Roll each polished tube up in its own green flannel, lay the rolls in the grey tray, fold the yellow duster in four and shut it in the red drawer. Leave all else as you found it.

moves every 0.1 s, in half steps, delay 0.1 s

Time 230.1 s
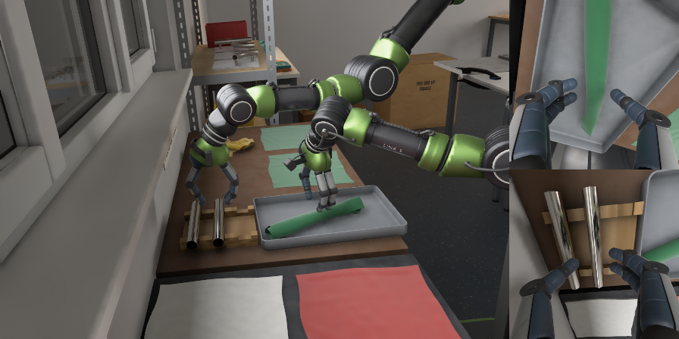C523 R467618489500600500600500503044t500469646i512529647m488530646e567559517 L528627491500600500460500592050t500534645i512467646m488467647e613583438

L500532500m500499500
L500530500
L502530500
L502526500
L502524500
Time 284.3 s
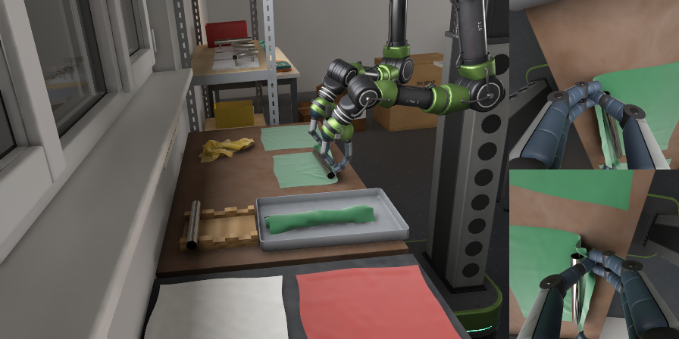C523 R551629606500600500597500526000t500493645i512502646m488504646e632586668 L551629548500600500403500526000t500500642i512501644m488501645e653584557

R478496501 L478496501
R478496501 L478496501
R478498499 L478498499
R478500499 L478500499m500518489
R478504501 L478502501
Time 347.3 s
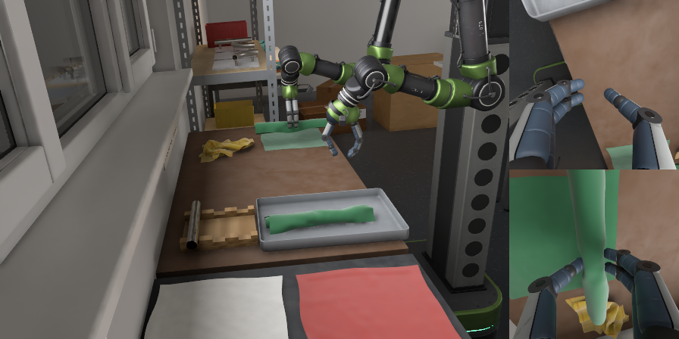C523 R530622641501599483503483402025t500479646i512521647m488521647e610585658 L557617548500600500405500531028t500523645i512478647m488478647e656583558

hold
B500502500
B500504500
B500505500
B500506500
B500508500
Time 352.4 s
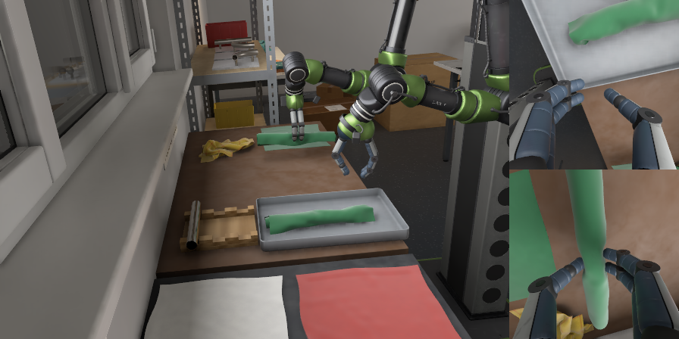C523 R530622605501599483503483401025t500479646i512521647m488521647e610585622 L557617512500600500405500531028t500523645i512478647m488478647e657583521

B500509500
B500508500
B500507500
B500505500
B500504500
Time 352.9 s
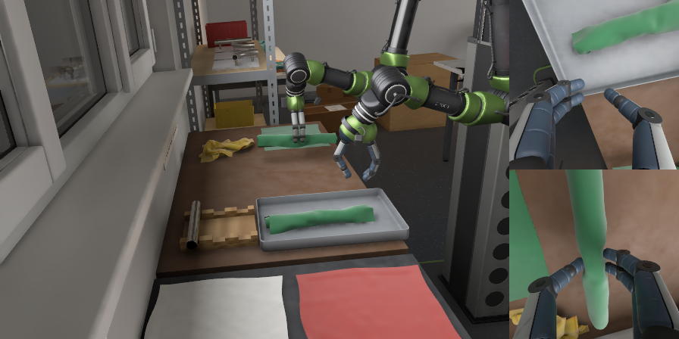C523 R530622601501599483503483401025t500479646i512521647m488521647e610585618 L558617508500600500405500531028t500523645i512478647m488478647e657583518

hold
hold
B500501500
B500503500
B500505500
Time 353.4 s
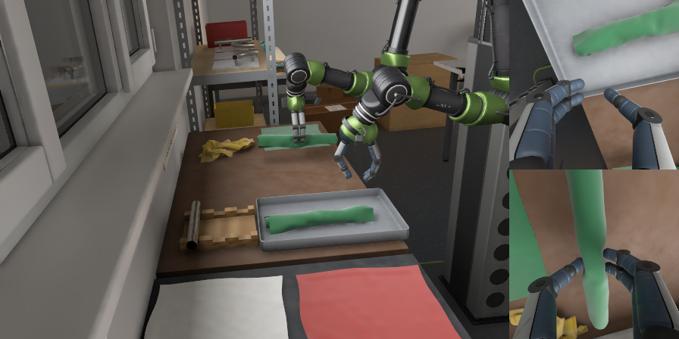C523 R530622600501599483503483402025t500479646i512521647m488521647e610585617 L558617507500600500405500531028t500523645i512478647m488478647e657583517

B500507500
B500508500
B501509500
B501509500
B500510500
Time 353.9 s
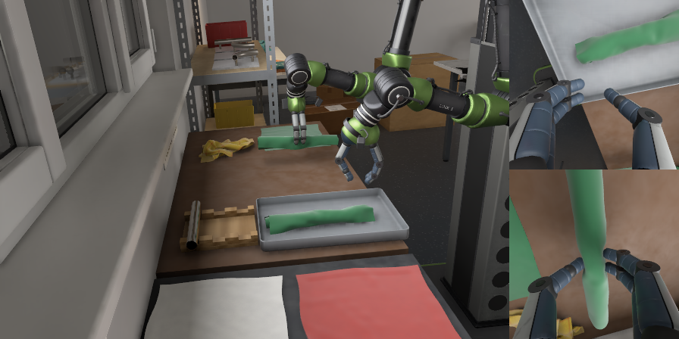C523 R530622595501599483503483402025t500479646i512521647m488521647e610585613 L558617502500600500405500531028t500523645i512478647m488478647e657583512

B500510500
B500511500
B500510500
B500510500
B500509500
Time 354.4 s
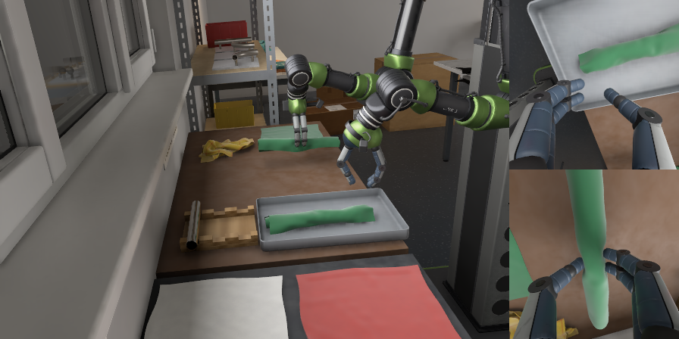C523 R531622590501599483503483401025t500479646i512521647m488521647e611585607 L558617497500600500405500531028t500523645i512478647m488478647e657583507

B500508500
B500506500
B500505500
B500504500
hold
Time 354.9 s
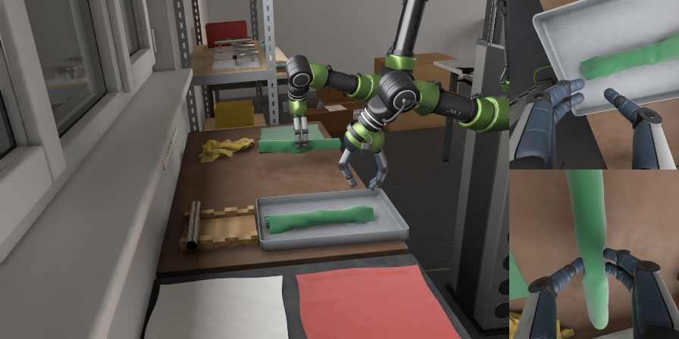C523 R531622587501599483503483401025t500479646i512521647m488521647e611585604 L558617494500600500405500531028t500523645i512478647m488478647e657583504

hold
B500501500
B500503500
B500505500
B500507500
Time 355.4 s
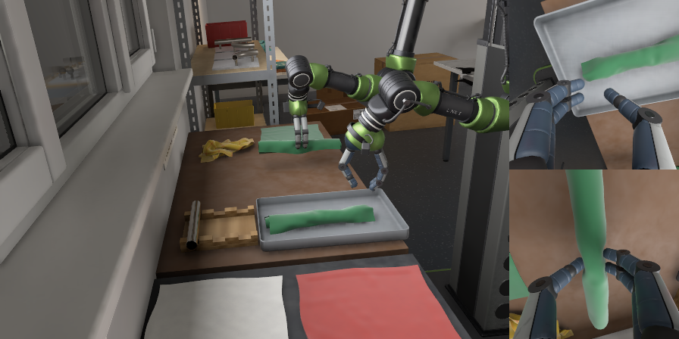C523 R531622586501599483503483402025t500479646i512521647m488521647e611585603 L558617493500600500405500531028t500523645i512478647m488478647e657583502

B500508500
B500509500
B501510500
B501510500
B500510500
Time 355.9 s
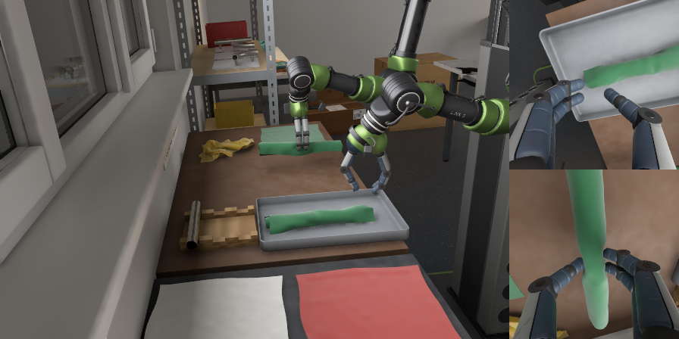C523 R530622581501599483503483402025t500479646i512521647m488521647e611585598 L558617488500600500405500531028t500523645i512478647m488478647e657583498

B500510500
B500510500
B500510500
B500509500
B500508500
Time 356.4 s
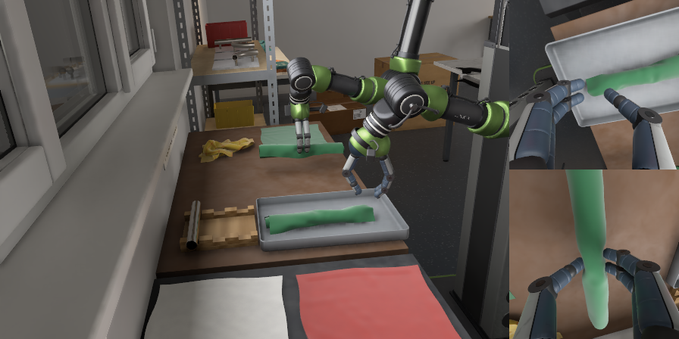C523 R531622576501599483503483402025t500479646i512521647m488521647e611585593 L558617483500600500405500531028t500523645i512478647m488478647e657583493

B500506500
B500505500
B500503500
hold
B500501500
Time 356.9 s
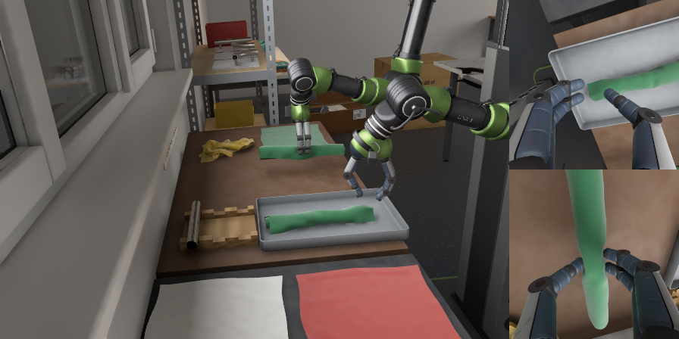C523 R531622574501599483503483401025t500479646i512521647m488521647e611585591 L558617481500600500405500531028t500523645i512478647m488478647e657583490

B500502500
B500504500
B500505500
B500507500
B500508500
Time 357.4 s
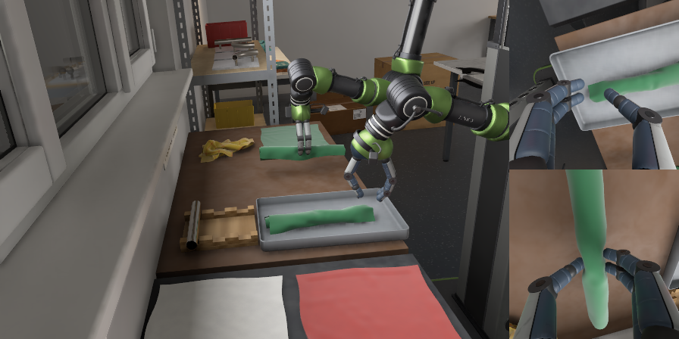C523 R531622572501599483503483402025t500479646i512521647m488521647e611585589 L558617479500600500405500531028t500523645i512478647m488478647e657583488

B501509500
B501510500
B500510500
B500510500
B500510500
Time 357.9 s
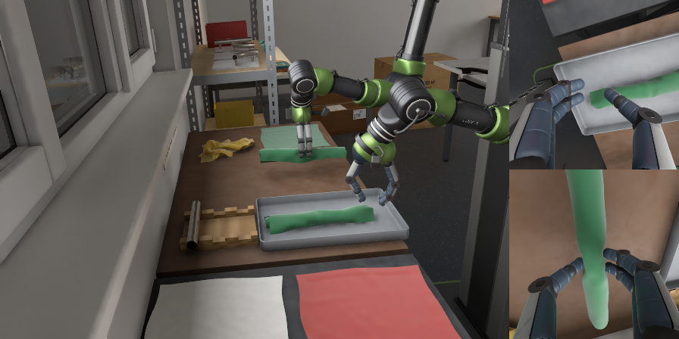C523 R531622567501599483503483401025t500479646i512521647m488521647e611585583 L558617474500600500405500531028t500523645i512478647m488478647e657583483

B500511500
B500510500
B500509500
B500507500
B500506500
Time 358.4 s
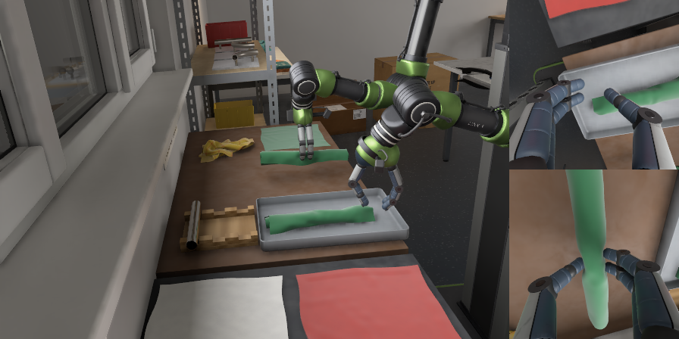C523 R531622562501599483503483401025t500479646i512521647m488521647e611585579 L558617468500600500405500531028t500523645i512478647m488478647e658583478

B500504500
B500503500
hold
B500501500
B500502500
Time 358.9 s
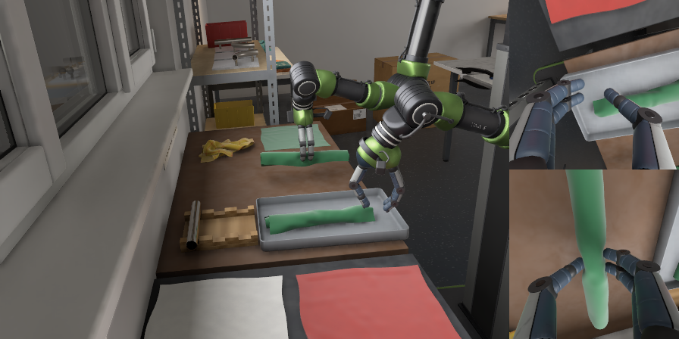C523 R531622560501599483503483402025t500479646i512521647m488521647e611585577 L558617467500600500405500531028t500523645i512478647m488478647e658583477

B500504500
B500506500
B500507500
B500508500
B501509500
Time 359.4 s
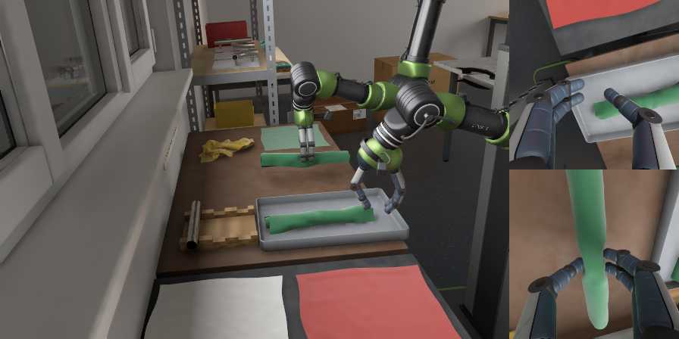C523 R531622557501599483503483402025t500479646i512521647m488521647e611585574 L558617464500600500405500531028t500523645i512478647m488478647e658583474

B501510500
B500510500
B500510500
B500511500
B500511500
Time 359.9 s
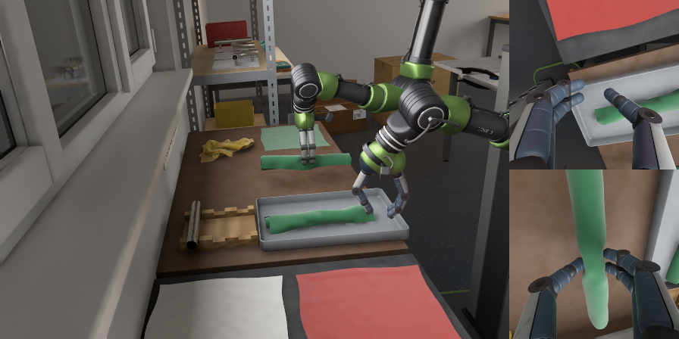C523 R531622552501599483503483402025t500479646i512521647m488521647e611585569 L558617459500600500405500531028t500523645i512478647m488478647e658583468

B500509500
B500508500
B500507500
B500506500
B500504500
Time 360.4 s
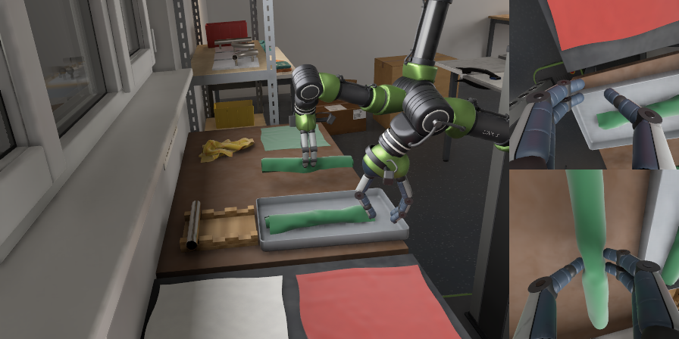C523 R531622548501599483503483401025t500479646i512521647m488521647e611585565 L559617455500600500405500531028t500523645i512478647m488478647e658583464

B500503500
hold
B500501500
B500502500
B500504500
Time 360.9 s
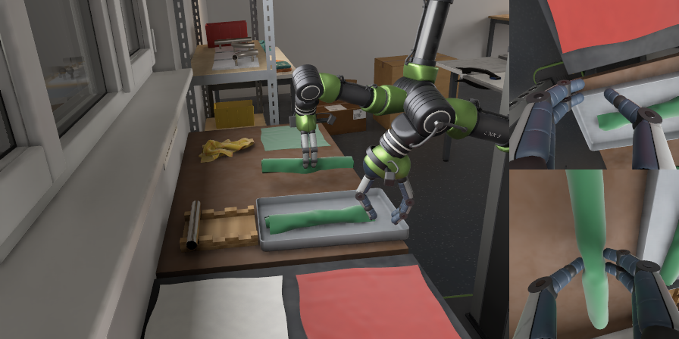C523 R531622547501599483503483402025t500479646i512521647m488521647e611585563 L559617454500600500405500531028t500523645i512478647m488478647e658583463

B500506500
B500507500
B500509500
B501510500
B501510500
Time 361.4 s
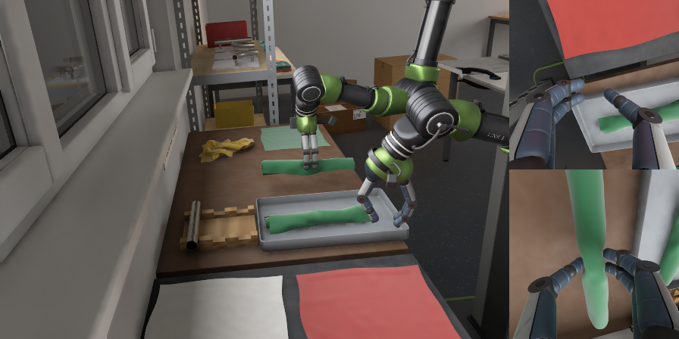C523 R531622543501599483503483402025t500479646i512521647m488521647e611585559 L559617450500600500405500531028t500523645i512478647m488478647e658583459

B500510500
B500510500
B500510500
B500510500
B500509500
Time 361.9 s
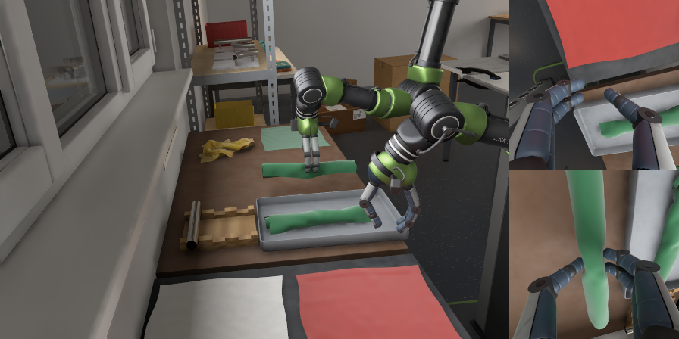C523 R531622537501599483503483402025t500479646i512521647m488521647e612585554 L559617444500600500405500531028t500523645i512478647m488478647e658583454

B500508500
B500507500
B500506500
B500504500
hold
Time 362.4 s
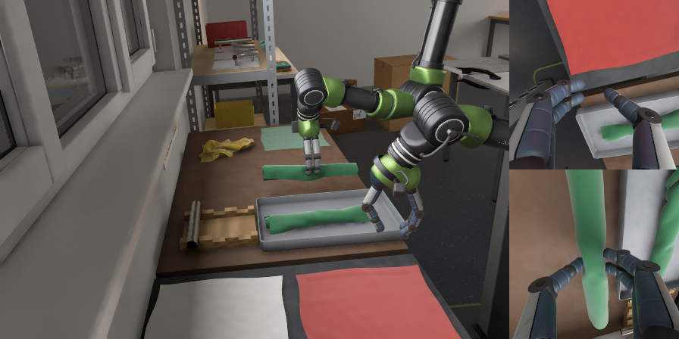C523 R532622534501599483503483401025t500479646i512521647m488521647e612585551 L559617441500600500405500531028t500523645i512478647m488478647e658583450

B500501500
B500502500
B500504500
B500505500
B501507500
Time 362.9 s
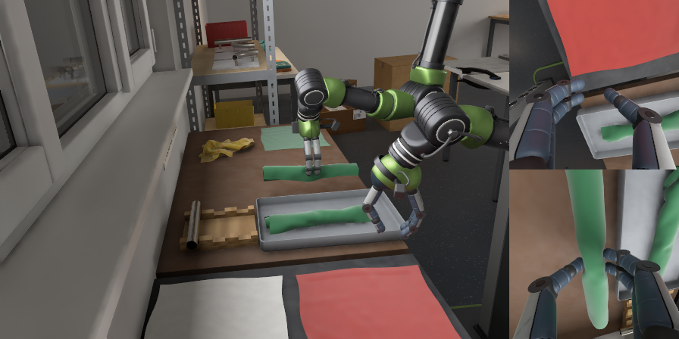C523 R532622533501599483503483402025t500479646i512521647m488521647e612585549 L559617440500600500405500531028t500523645i512478647m488478647e658583449

B501509500
B500511500
B500513500
B500514500
B500515500
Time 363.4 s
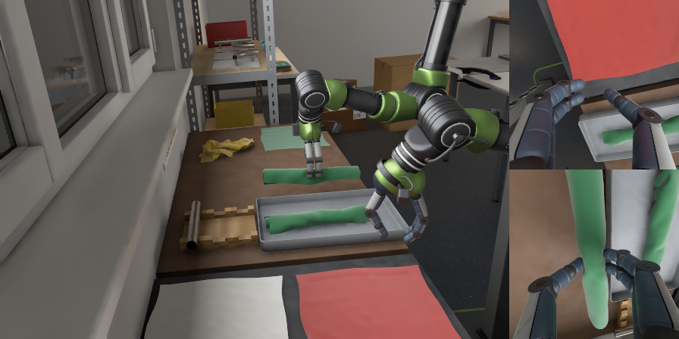C523 R532622526501599483503483402025t500479646i512521647m488521647e612585543 L559617433500600500405500531028t500523645i512478647m488478647e658583443

B500516500
B500517500
B500517500
B501517500
B501518500
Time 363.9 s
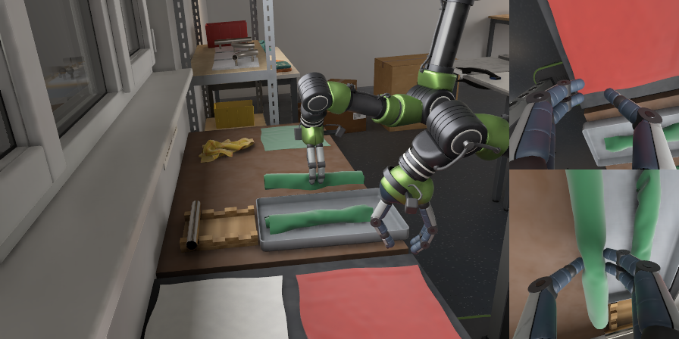C523 R532622518501599483503483402025t500479646i512521647m488521647e612585534 L559617425500600500405500531028t500523645i512478647m488478647e658583434

B500518500
B500517500
B500515500
B500514500
B500514500
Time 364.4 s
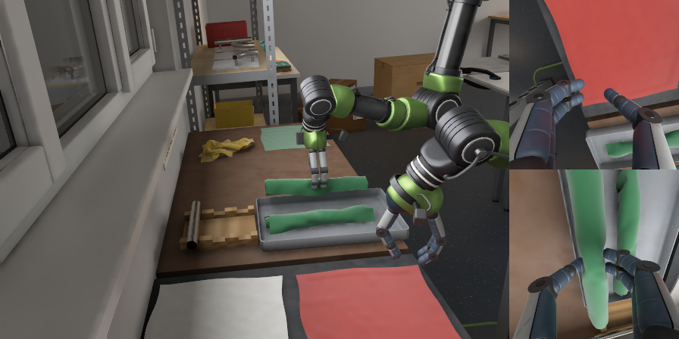C523 R532622508501599483503483401025t500479646i512521647m488521647e612585526 L559617415500600500405500531028t500523645i512478647m488478647e659583426

B501513500
B500511500
B500508501
B500507501
B500505500
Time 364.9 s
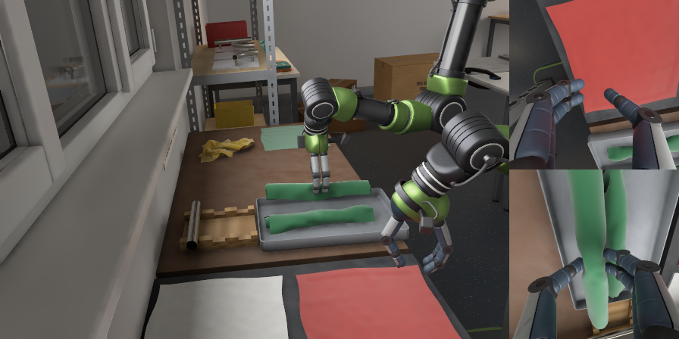C523 R532622503501599483503483401025t500479646i512521647m488521647e612585520 L559617410500600500405500531028t500523645i512478647m488478647e659583420

B500503499
hold
hold
hold
hold
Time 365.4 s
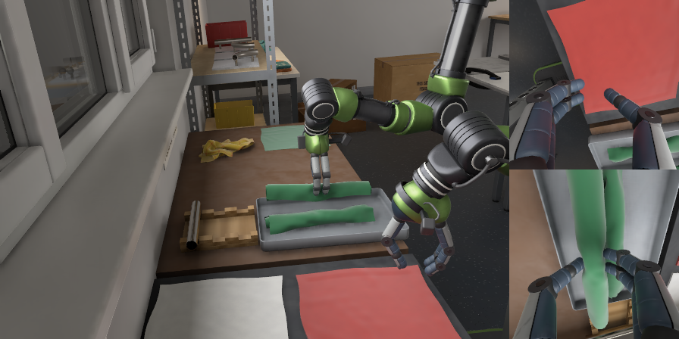C523 R532622503501599483503483402025t500479646i512521647m488521647e612585520 L559617410500600500405500531028t500523645i512478647m488478647e659583419

hold
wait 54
R502500502
R504504504
R506510508502502500500
R508516510
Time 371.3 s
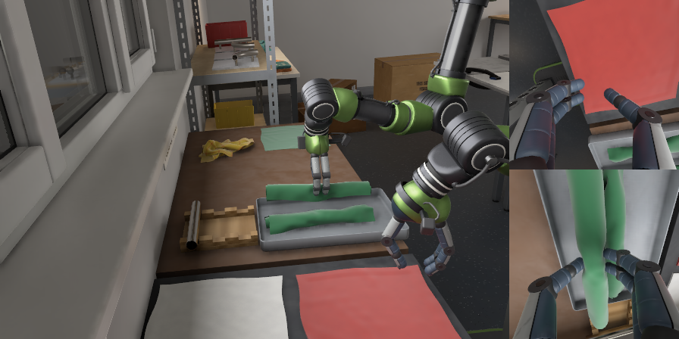C523 R532623503501599483503483401025t500479646i512521647m488521647e613585520 L559617410500600500405500531028t500523645i512478647m488478647e659583419

R508522512504504500500
R508526514
R508526514506502500500
R506524510506502500500
R506520506506502500500
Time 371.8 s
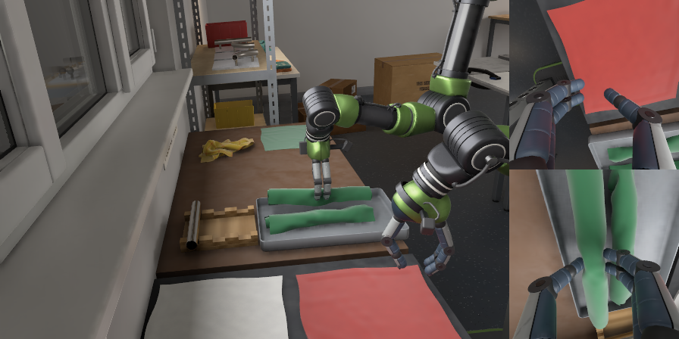C523 R533628506501599486501486401025t500479646i512521647m488521647e614585521 L559617410500600500405500531028t500523645i512478647m488478647e659583419

R504516500506502500500
R504514498506500502500
R502512494506500502500
R502512494506500500500
R502512492506500500500
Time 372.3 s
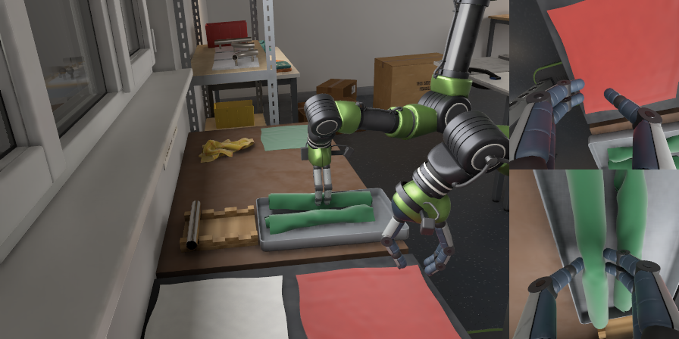C523 R534631505500599490500490401025t500479646i512521647m488521647e615585520 L559617410500600500405500531028t500523645i512478647m488478647e659583419

R502510492
R502508492504500500500
R502508492504500500500
R502508492504500500500
R502506492
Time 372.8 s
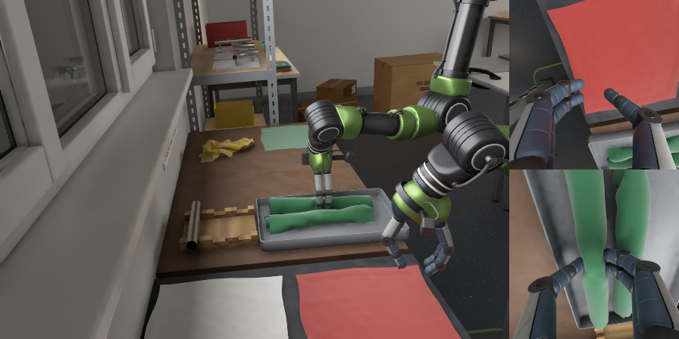C523 R534634504500600493500493400025t500479646i512521647m488521647e614585520 L559617410500600500405500531028t500523645i512478647m488478647e659583419

R502504492502500500500
R502504494502500500500
hold
hold
hold
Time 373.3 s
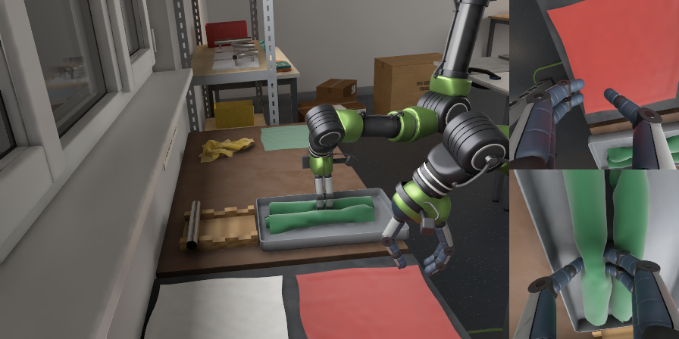C523 R534635503501600494500494400025t500479646i512521647m488521647e614585519 L559617410500600500405500531028t500523645i512478647m488478647e659583419

hold
hold
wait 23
Rt500516494i500487496m500487496
Rt500509497i500493498m500493498
Rt500498499i500502499m500502499
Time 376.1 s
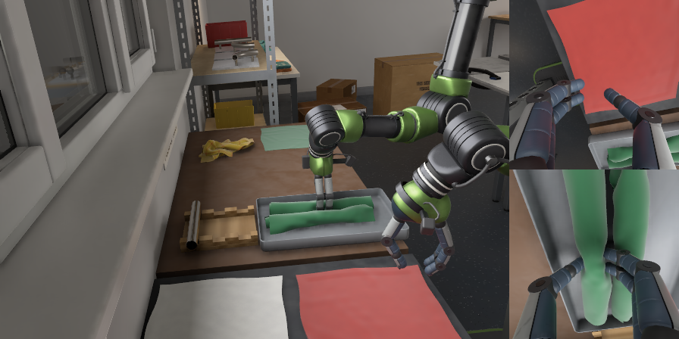C523 R534635503501600494500494400025t500479646i512521647m488521647e614585519 L559617410500600500405500531028t500523645i512478647m488478647e659583419

Rt500493500i500506499m500506499
Rt500492500i500506499m500506499
R502500500i500505500
Rt500498500m500502500
hold
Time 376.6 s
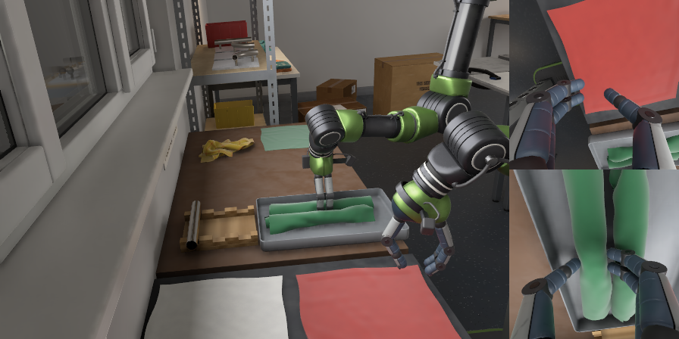C523 R534635503500600494500494400039t500471645i512527646m488527646e614585519 L559617410500600500405500531028t500523645i512478647m488478647e659583419

R500498500t500499500i500501500m500501500
R502496500500500502500
R502490500498500502500
R502486500496500502500
R502480502494498504500
R502474502492498504500
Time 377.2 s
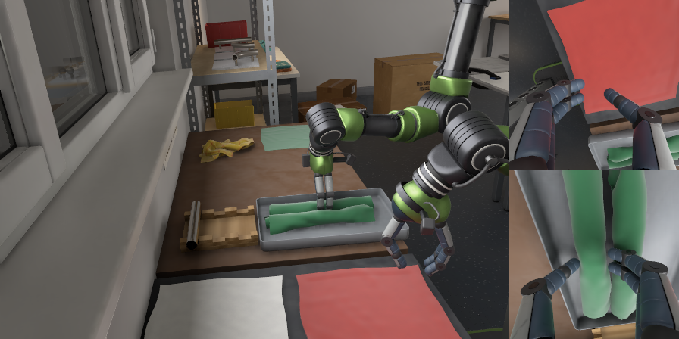C523 R534633503499600493500493400041t500470646i512528646m488528646e615585519 L559617410500600500405500531028t500523645i512478647m488478647e659583419

R502470502492498504500t500501500
R502468502490498504500
R502468502490496506500
R498468500490494506500
R492468500492492506500t500498500i500502500m500502500
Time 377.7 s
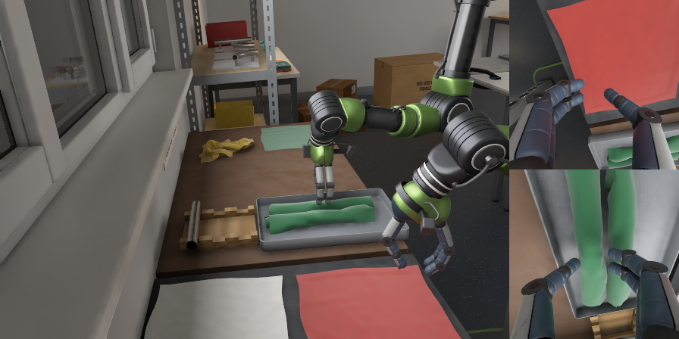C523 R534627503496599486504486401040t500471646i512528646m488528646e616585521 L559617410500600500405500531028t500523645i512478647m488478647e659583419

R480470495496486506500
R466472493500478508500
R450476488504468510500
R440480486508460512500
R430480484510456512500
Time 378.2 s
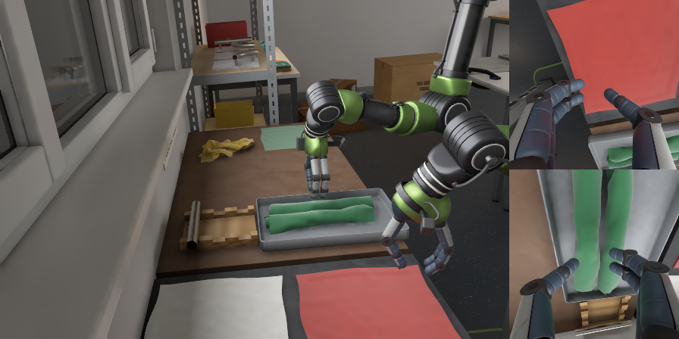C523 R527622501494599485519487403043t500469646i512530646m488530646e613585519 L559617410500600500405500531028t500523645i512478647m488478647e658583419

R428480484510452514500
R424480484510452514500
R424480484510452514500
R424480484512452514500
R424482484512452514500
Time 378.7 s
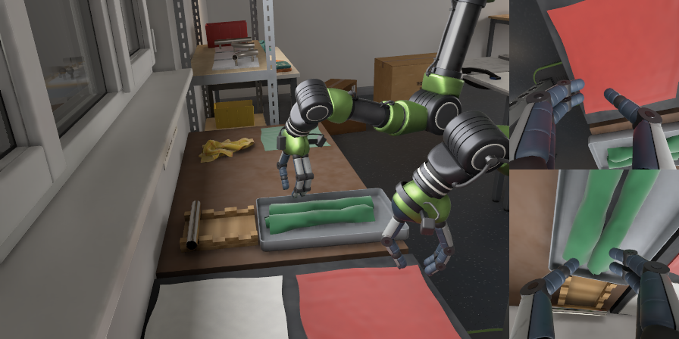C523 R512619498490599489550496413043t500469646i512530646m488530646e606583517 L559617410500600500405500531028t500523645i512478647m488478647e659583419

R424482484512450514500
R424482484510450514500
R420484483510450514500
R417490483512452512500
R413496481512452510500
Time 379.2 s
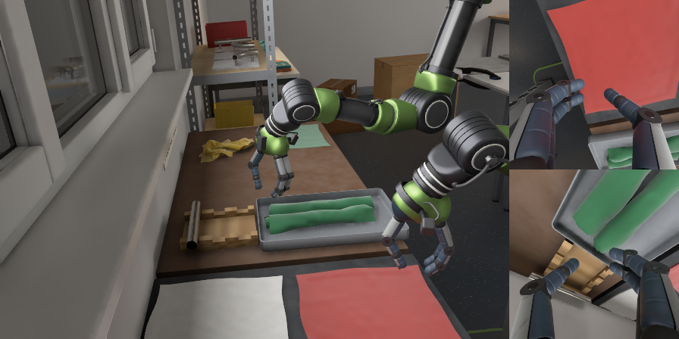C523 R496616495485598492575507434043t500469646i512530646m488530646e598580515 L559617410500600500405500531028t500523645i512478647m488478647e659583419

R409502483514452508500
R405508483512450508500
R401510483514450508500
R399512481512450506500
R399512483514452506500
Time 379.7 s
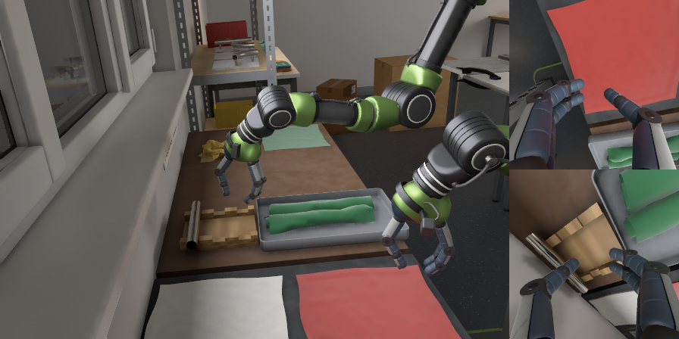C523 R477618491482598496592515464043t500469646i512530646m488530646e586574512 L559617410500600500405500531028t500523645i512478647m488478647e659583419

R399514483514452506500
R403514483514452506500
R411512483512456506500
R424510488510462506500
R442506492506472504500
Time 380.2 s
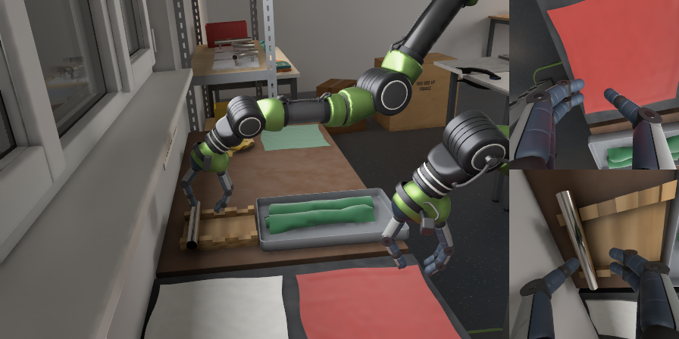C523 R458621488480598499598520495044t500469646i512530646m488530646e570563510 L559617410500600500405500531028t500523645i512478647m488478647e659583419

R462504495504480504500
hold
hold
R498498500
hold
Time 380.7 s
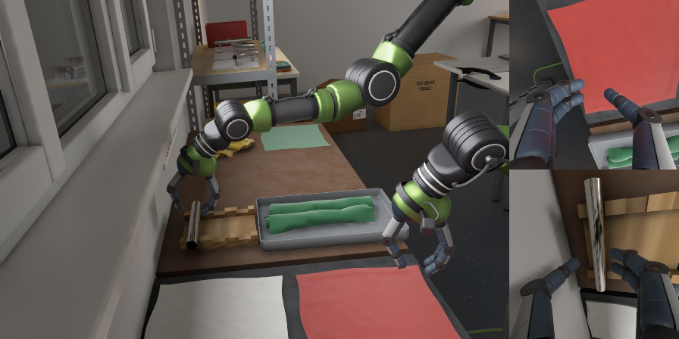C523 R453621487479598499598521504044t500469646i512530646m488530646e566559509 L559617410500600500405500531028t500523645i512478647m488478647e659583419

hold
hold
R502500500t500501500i500499500m500499500
R502504500t500506498i500496499m500496499
R500510500t500503500i500498500m500498500
R500516502t500507498i500494499m500494499
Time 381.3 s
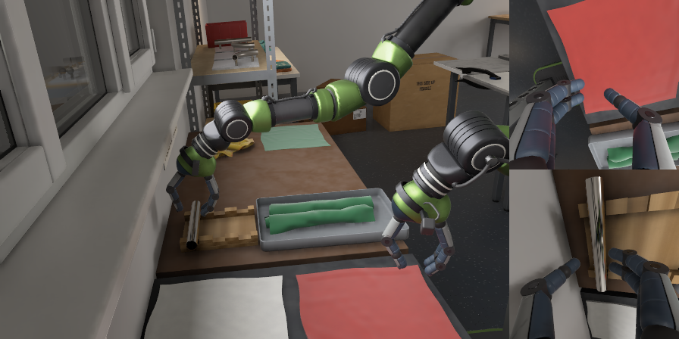C523 R453622487479598499598521503038t500473645i512527646m488528646e565559509 L559617410500600500405500531028t500523645i512478647m488478647e659583419

R498522502t500498501i500501501m500500501
R498524502500500502500
R498526500
R500526500i500501500
R502526500m500501500
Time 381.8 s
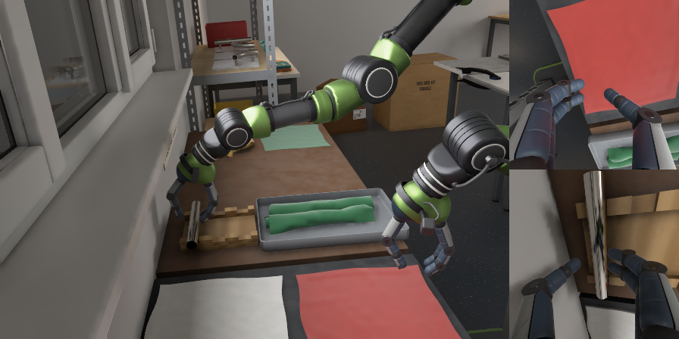C523 R452627487478598499598522503039t500471645i512528647m488527647e564557509 L559617410500600500405500531028t500523645i512478647m488478647e659583419

R502524500
R502522500
R502520502
R502516502
R502510502
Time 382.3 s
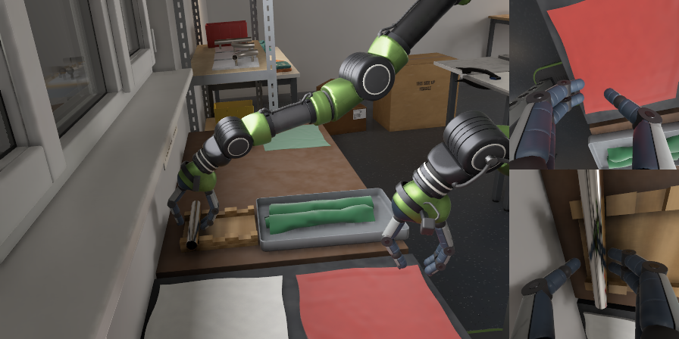C523 R452632487478598499597522504040t500471645i512528647m488528647e562555508 L559617410500600500405500531028t500523645i512478647m488478647e659583419

hold
hold
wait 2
Rt500505500i500495500m500494500
hold
Rt500505500i500495500
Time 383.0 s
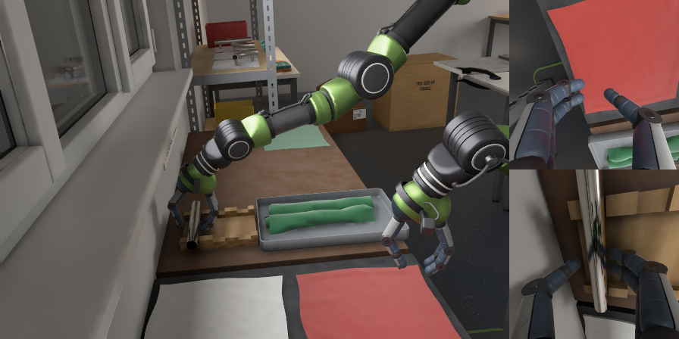C523 R452633487478598499597522503036t500473646i512526647m488526647e562555508 L559617410500600500405500531028t500523645i512478647m488478647e659583419

Rt500505500i500495500m500494500
Rt500505500i500495500m500499500
Rt500505500i500495500
Rt500505500i500495500
Rt500505500i500500499
